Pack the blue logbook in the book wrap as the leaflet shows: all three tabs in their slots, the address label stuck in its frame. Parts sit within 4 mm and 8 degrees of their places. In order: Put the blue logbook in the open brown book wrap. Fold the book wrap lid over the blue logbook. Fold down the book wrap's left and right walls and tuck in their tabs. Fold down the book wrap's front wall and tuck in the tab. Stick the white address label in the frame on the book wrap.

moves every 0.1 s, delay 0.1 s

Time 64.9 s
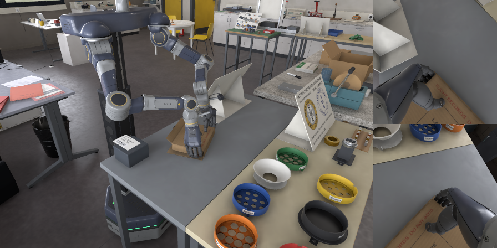C530 R517671491521588543497545411061t515510625i521586626m504586625r488586622l472588610e434604466 L532671533490588453448455427060t515490625i521414626m504414625r487414622l473414610e527605613

R498502499499500501500t499502499i501497500 L499502500501501500500t499494499l500497499
R498502499498500501500 L499502500t499494499
R498502498 L499502500501500499500
L499502501i501506500l499497499
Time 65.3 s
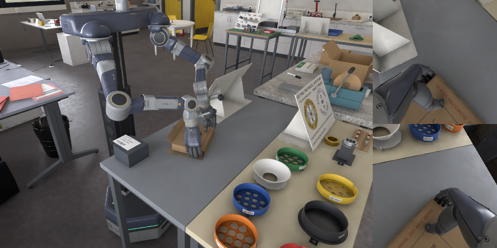C530 R517671490520588542497543410062t515508624i522584626m504586625r488586622l472588610e434604466 L532671533490588454447456427061t515492624i521416626m504414625r487414622l473414610e527605613

R498502498498500500500i500499500 L498502501501500499500t498493500i501505499l499497499
R498502498497500500500t498505500i499500500 L499502501502500499500
R498502499496500500500t498506501i499501500 L499502501503500498500i500503499
Ri500502500 L499503500503500498500
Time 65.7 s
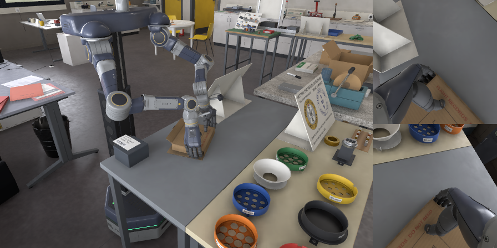C530 R517671490521589541497542409064t516506624i521583626m504586625r488586622l472588610e434604466 L532671534491589455448457426062t516493624i522418625m504414625r487414622l473414610e527605612

R498503499498500501500t498507501i500502500 L499503500i500502500
Rt498508500 Lt497491500i500501501
Li499500501
Rt498509500 Lt497490500
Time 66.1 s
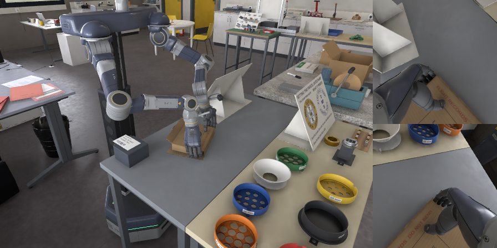C530 R517671489520590539496541409065t516506625i521585626m504586625r488586622l472588610e435604467 L532671534492589456447459426062t515493624i521417626m504414625r487414622l473414610e528605612

R499503501500500500500t498509500 L498503499500501500500
R500502504502500500500t498510500 L497502497498501501500i500500499
R500501504504499500500 L498502497497501502500
R499500501505499499500 L498501499496501503500i501501500
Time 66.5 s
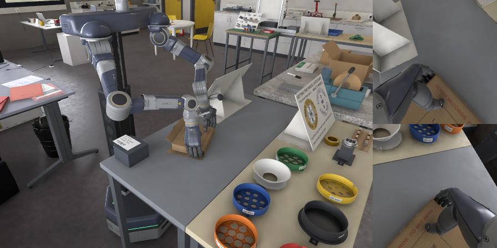C530 R517671491520588543497545411061t515511625i521587625m504586625r488586622l472588610e434604467 L532671533490588453447455428060t515489625i520414625m504414625r487414622l473414610e527605613

R499500499503499499500 L498500500497501502500
Rt499503499i500498500 Lt499496500i501503501
R499501501498500500500t499501499 L498501499501500499500t500498500
R499502502496501501500t499500500i500497500 L498502498503500498500t500500499i500505500
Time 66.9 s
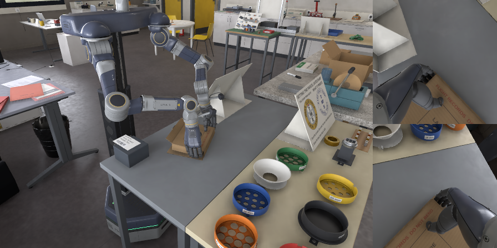C530 R517671490521587545498546411059t514513624i521587625m504586625r488586622l472588610e433605466 L532671533489587451448453429058t514486625i521412625m504414625r487414622l473414610e527606614

R500502503495501501500t500499500 L498503497504500497500t500501499i500505500l500498499
R500503503495500501500t500498500 L498504497505499497500t500502500i500506500
R500504503496500500500t501498500i501496500 Lt501502500l499497499
L498504497502500499500t501501501l499497499
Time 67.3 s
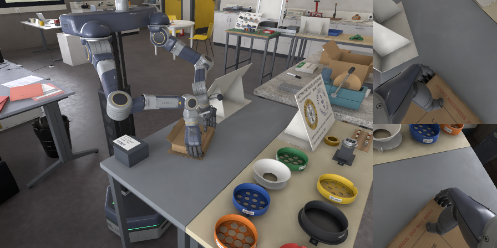C530 R517671490521590539496541409061t514510624i521586625m504586625r488586622l472588610e435604467 L532671533492589456447458426060t514489624i521414625m504414625r487414622l474415610e527605611

R499504503t501499501i501496500 Lt501501501
Ri500496500 L498504498
Rt501500501 Lt501500501i500506500
R500503502502499500500i500496500 L498503499499501501500
R500501501506499500500 L500501502495502503500t502499500e500500513
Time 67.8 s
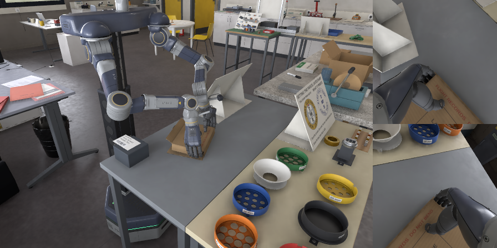C530 R517671490521590539496541409063t515508625i521586625m504586625r488586622l472588610e435604467 L532671533492589456447459426063t514492624i521414625m504414625r487414622l473416610e527605611

R499500501506499499500e496499498 L500500502494502503500
R499500502
R499500503500500500500 L498500499500501499500t499500500i501504500
R500501503497500500500t500500499 L498501498503500498500
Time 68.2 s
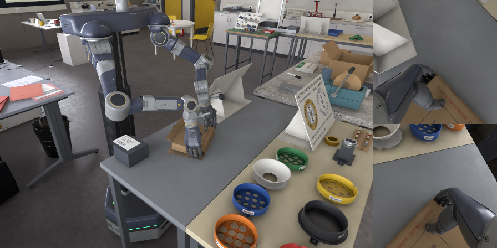C530 R517671490521587545497546411062t515509625i521585625m504586625r488586622l472588610e433604466 L532671534488586451448453429061t516491624i521415625m504414625r487414622l473416610e527605615

R501502504495500500500 L498501497504499498500
R501502504495501501500 L498502497504499497500
R500502503497501501500i500496501 L498502497503500498500
R500503503 L499503498
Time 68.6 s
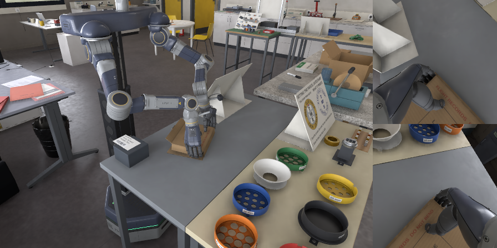C530 R517671490520590539496541409063t515508624i521586625m504586625r488586622l472588610e436603467 L532671533492589456447459426063t515492624i521415625m504414625r487414622l473416610e528605611

Rt500501501 L499503498
Ri500495500
Li500504501
R501504503499499500500 L499503498501500499500
R501504504498499500500t500502500 L499504498502500498500t500498500i500503500
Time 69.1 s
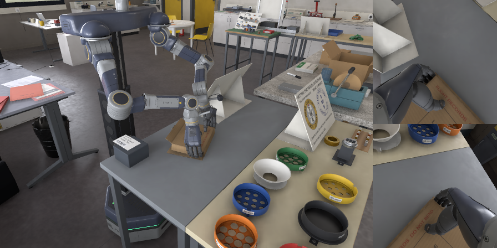C530 R517671490520590539495540409064t515507624i521585626m504586625r488586622l472588610e436603467 L532671533492590456447459426063t515493624i521415626m504414625r487414622l473416610e528605611

R501505505497500500500t500503500 L500505498503500498500
R502506505497500500500 L500506497t500497500
R502507505 L500507497502499499500
R502507505498500501500t501504501 Lt501495501i501502500
